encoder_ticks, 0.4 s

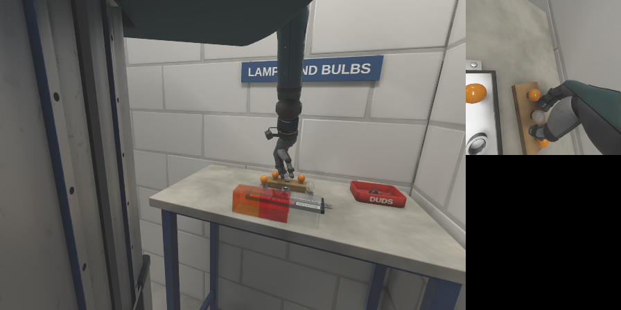R joints -59 78 82 -2 -39, 355 469 931, 25 -31 -92, -1 95 -32, 39, tips 15 20 125, 24 74 126, 7 74 125. Torso joints 965. Base. Camera 39 -190 1164, 17 96 -23, 99 -17 3
1379,2936,2978,2023,1610,39,15,20,125,24,74,126,7,74,125,965,0,0,2048

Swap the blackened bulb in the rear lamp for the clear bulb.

1379,2940,2974,2022,1610,20,15,31,125,24,62,126,7,66,125,965,0,0,2048
